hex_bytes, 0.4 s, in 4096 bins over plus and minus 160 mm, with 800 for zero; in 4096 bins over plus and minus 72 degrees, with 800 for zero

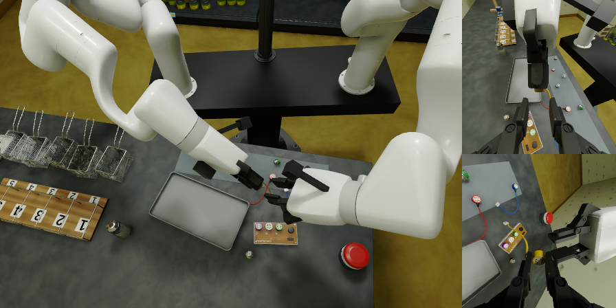R -5 573 244, 69 64 -34, 49 -75 -43, 19. L 60 573 211, -73 58 36, 44 0 90, 32. Camera 801, -7 88 47, 100 8 0

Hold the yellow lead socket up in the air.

800800800800800800FF5800800800800800800A48
